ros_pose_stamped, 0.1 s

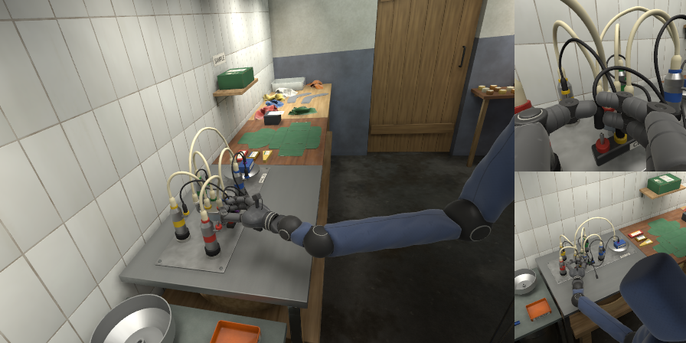R 934 -557 139, 70 -72 -2, -71 -69 -16, 3, tips 0 -16 159, 15 4 160, -15 14 161. Base. Camera 883 288 701, -8 -88 -47, -98 15 -12
pose: {position: {x: 0.9338, y: -0.5573, z: 0.1386}, orientation: {x: 0.632, y: -0.331, z: 0.666, w: 0.218}}
gripper: {position: 0.0027}
thumb: {thumb_x: 0.0000, thumb_y: -0.0164, thumb_z: 0.1593}
index: {index_x: 0.0152, index_y: 0.0035, index_z: 0.1601}
middle: {middle_x: -0.0152, middle_y: 0.0141, middle_z: 0.1609}
base: {forward: 0.0000, left: 0.0000, turn_left: 0.000}

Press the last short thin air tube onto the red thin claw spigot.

pose: {position: {x: 0.9336, y: -0.5572, z: 0.1381}, orientation: {x: 0.634, y: -0.328, z: 0.665, w: 0.221}}
gripper: {position: 0.0000}
thumb: {thumb_x: 0.0000, thumb_y: -0.0048, thumb_z: 0.1520}
index: {index_x: 0.0152, index_y: -0.0049, index_z: 0.1546}
middle: {middle_x: -0.0152, middle_y: 0.0039, middle_z: 0.1555}
